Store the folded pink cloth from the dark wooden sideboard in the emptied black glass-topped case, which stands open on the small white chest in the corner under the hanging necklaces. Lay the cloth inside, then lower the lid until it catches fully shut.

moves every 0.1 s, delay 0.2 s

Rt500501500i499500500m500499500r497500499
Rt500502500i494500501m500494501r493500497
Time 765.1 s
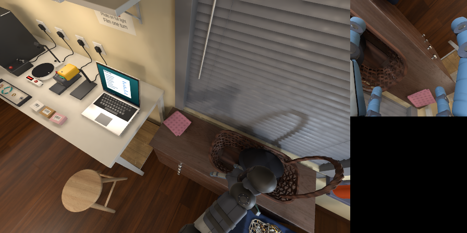C562 R562675258500600500411500546150t500414647i585500647m500585647r414500647e513632217

Ri479500505m500484504r494500497
Ri479500505m500483504
Ri479500504m500484503
Ri479500502m500488501
Ri479500501m500491500
Ri479500499m500493499
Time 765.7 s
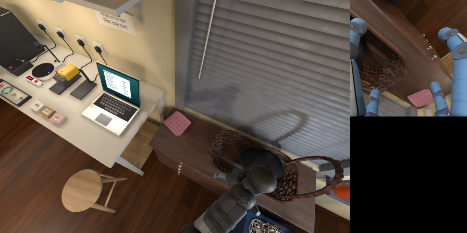C562 R562675258500600500411500546134t500416647i562500652m500567651r408500644e513632217

Ri479500498m500493499
Ri480500497m500493499
Ri480500495m500493498
Ri481500494m500494498
Ri481500493m500494498
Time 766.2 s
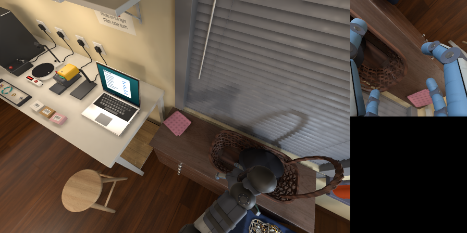C562 R562675258500600500411500546123t500416647i532500650m500555650r408500644e513632217

Ri482500492m500495498
R499500502t500499500i483500491
R497501510501501500500t500498500i483500489
R492502525503502499500t500498500i484500489
R485504540505503499500t500498500i485500488
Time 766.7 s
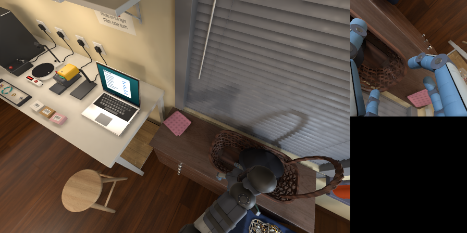C562 R562675258500600500412500547116t500416647i505500639m500547647r408500644e513631218

R478505553507504499500i486500487
R470506563508505498500i487500486
R460506569508506498500i489500487
R451506570509507498500i493500489
R444506569509508498500i496500491
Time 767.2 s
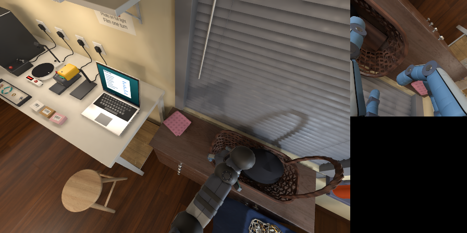C562 R550677286503599511415497553118t500413647i484500621m500547647r408500644e506628230

R438506563509508498500i498500493
R435504554509508498500i499500494
R436503543508508498500i500500494
R440502534507507497500i500500494
R448501526506506497500i500500494
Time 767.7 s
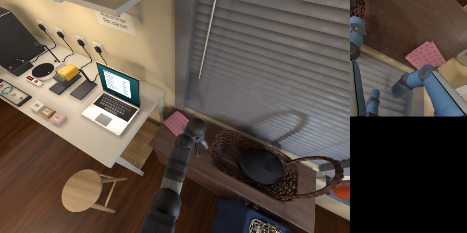C562 R518681320509596525424491564118t500413647i478500608m500547647r408500644e488623243

R460501517505504498500i501500494
R472500511504503499500i501500494
R484500505i501500494
Ri501500494
R500500500
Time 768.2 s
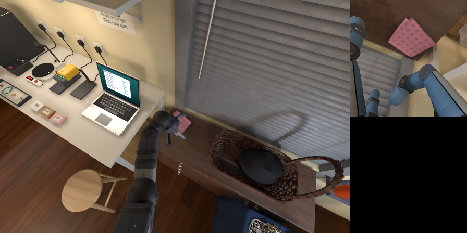C562 R495681331515593532430487570118t500413647i479500599m500547647r408500644e476621247

hold
hold
B501500500
B510500500
B525500500
B540500501
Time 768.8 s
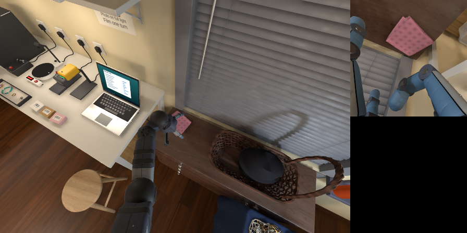C562 R494681331515593533430487570118t500413647i480500594m500547647r408500644e476621248

B550500501
B552500500
B548500500
B537500501
B522499501
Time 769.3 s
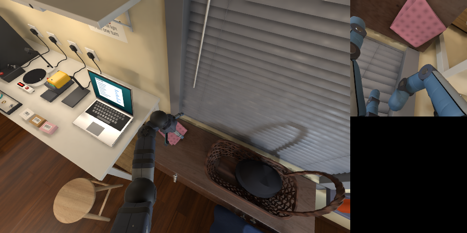C562 R494681331515593533430487570118t500413647i480500594m500547647r408500644e477621249

hold
hold
hold
hold
hold
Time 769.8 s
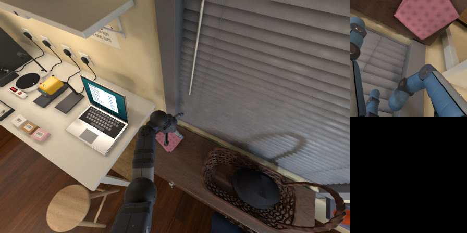C562 R494681331515593532430487570118t500413647i480500594m500547647r408500644e476621247

hold
R500501500
R500505500e500505500
R500511500e500512500
R500517500e500518500
R500522500e501521500
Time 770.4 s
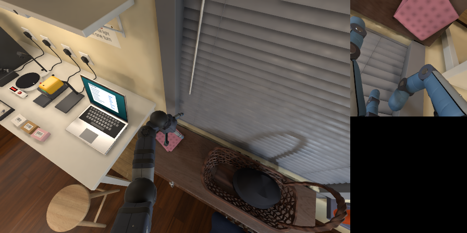C562 R494681331515593533430487570118t500413647i480500594m500547647r408500644e476621247

R500527500e501522499
R500525500e501521499
R500521500e501520499
R500518500e500519500
R500518500e500520500
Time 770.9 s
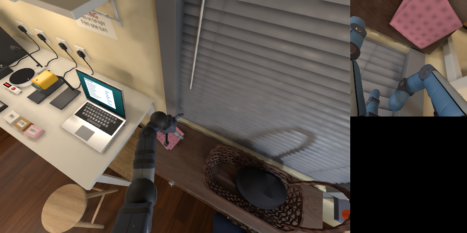C562 R494683331515593533430487570118t500413647i480500594m500547647r408500644e476621246

R500519500e500521500
R500521500e500521500
R500521500e500520500
R500520500e500520500
R500520500e500520500
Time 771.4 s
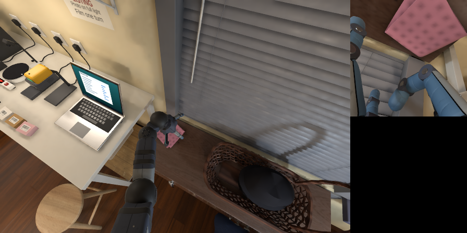C562 R494683331515593533430487570118t500413647i480500594m500547647r408500644e476621246

R500519500e500520500
R500518500e500520501
R500514500e499519502
R500508500e499512501
hold
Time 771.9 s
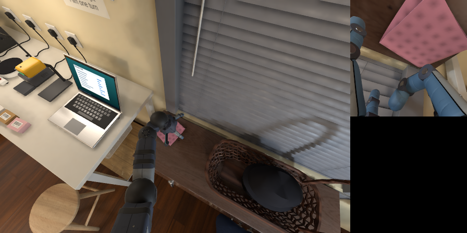C562 R494682331515593533430487570118t500413647i480500594m500547647r408500644e476621247

hold
hold
hold
R497511505
R494521509500499500500
R493524509
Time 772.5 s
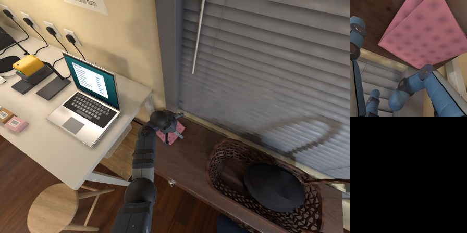C562 R494682331515593533430487570118t500413647i480500594m500547647r408500644e476621247

R494525507500499500500
R496523503
R499519501501499501500
R500515500
R500510500
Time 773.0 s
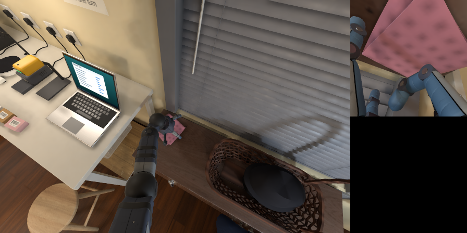C562 R491695334515593532429488569118t500413647i480500594m500547647r408500644e477617251

R500509498t500499499
Rt500497498m500504503
Rt500495498m500503503
Rt500494497m500502503
R502507495t500498500
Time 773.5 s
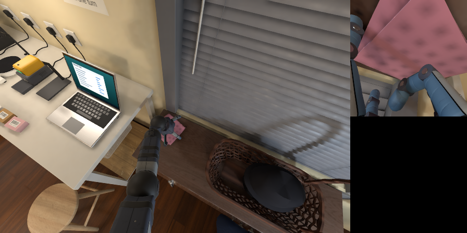C562 R491697336513593535428485568118t500409644i480500594m500544644r408500644e478617251

R502504495t500504502
R502502495t500507503
Rt500506502m501503503
Rt500504501m501504503
Rm501505503
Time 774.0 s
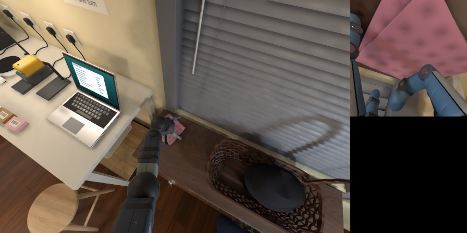C562 R491696335513593535428485568118t500411645i480500594m500545646r408500644e478617250

Rt500498499m501508502
Rt500503501m500509502
Rt500525505m500511501
Rt500538507m500512500
Rt500540505
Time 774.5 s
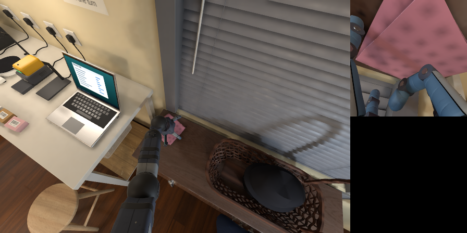C562 R491696335513593534428485568117t500413646i480500594m500546647r408500644e478618250

Rt500542496m502503499
Rt500541493i500500501m502489499
R498502499t500540489m502486499
Rt500538485i501496502
Rt500537484i501494502
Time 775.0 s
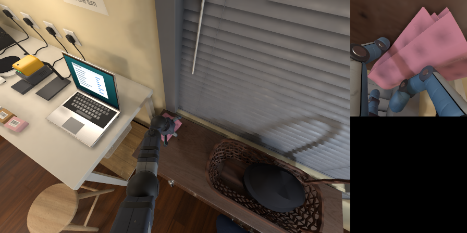C562 R492696335514593533429486569082t500458650i479502594m500556646r408500644e478616251

Rt500537483
Rt500536482i501494501
hold
hold
Rt500519495i500496498m496489500
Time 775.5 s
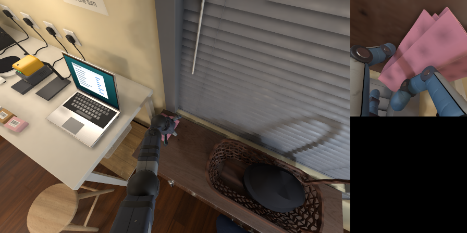C562 R492696335513594533429486569078t500462649i480503595m504556646r408500644e478616252

Rt500515502i499494497m496485501
Ri499494496
Rt500517500m498487501
Rt500518497i501494500m499492500
Rt500519497i502495504m500494500
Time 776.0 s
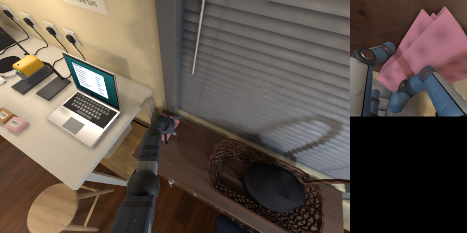C562 R491696335513594533429486569075t500461654i478500591m502552648r408500644e478616252

Rt500519498i503495507m499495500
hold
hold
hold
hold
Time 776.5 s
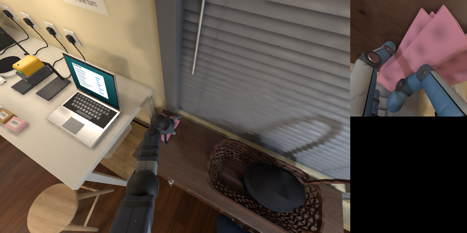C562 R491696335513594533429486569073t500462656i478499593m503551647r408500644e478616252

Rt500539486i502503501m496485500
Ri503504502
Ri504505502
Rt500530488i505502507m497479499
Rt500522489i506497509m497485499
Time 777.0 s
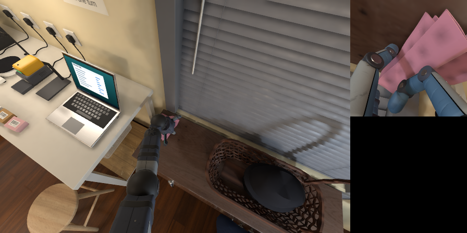C562 R491695335513594533429486569059t500477652i479503591m502552648r408500644e478616251

Rt500522489i506494512m497484499
Rt500525486i506494513
hold
hold
Rt500526484i500494498m495482498
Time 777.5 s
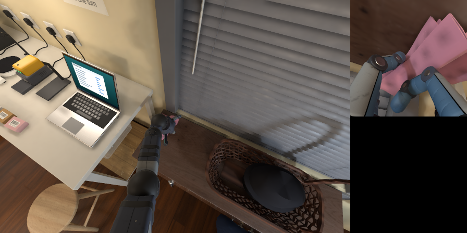C562 R491695335513594532429486569053t500483650i479503595m504552649r408500644e478616252

Rt500534476i500494497
Ri500494497
Ri502494500
Ri504494504
Ri505494508
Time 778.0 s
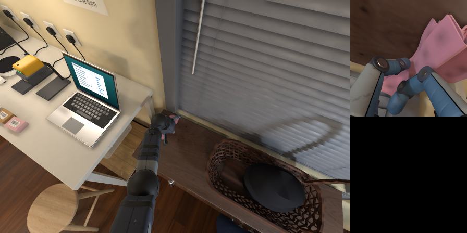C562 R491695335513594532429486569039t500494644i478500590m505549649r408500644e478616252

Rt500517485i506497511m496486499
hold
hold
hold
hold
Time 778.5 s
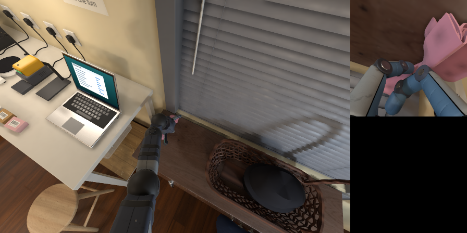C562 R491695336512594532429486569030t500501641i477498591m505547649r408500644e479615252

R499505494
R499500494
R500491495
R500482497i500503500m496485498
R499471502504499503500i497506496m497481497
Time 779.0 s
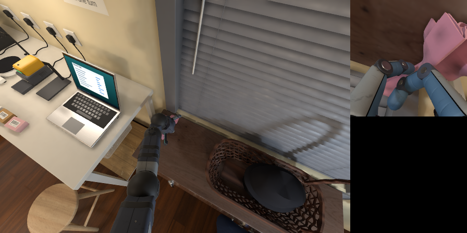C562 R492692335513594532429486569026t500507636i482497597m503549649r408500644e478618250

R498464504507497508500t500509490i497504497m502478496
R501459502507497507500t500510488
R501455502505498504500t500510487i500498500m503478496
R499460504504499501500m502479496
R498471504503499500500e506498502
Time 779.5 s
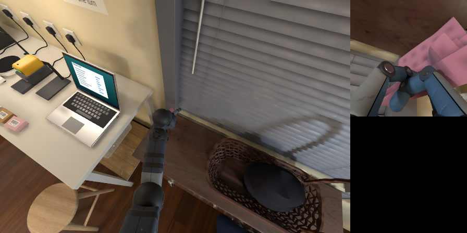C562 R491672336504591541428474564019t500516625i479501593m498550650r408500644e483623244

R496477503502499500500e511494505
R498477504502500500500e516488510
R497477505502500501500e518481518
R497476504502500501500
R497475502502500501500
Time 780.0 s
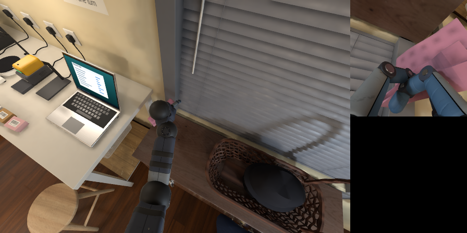C562 R489657338504589546427471562018t500516623i479501592m497550650r408500644e489619248

R497475501502500501500
R498479501
R500489501
hold
R500500500
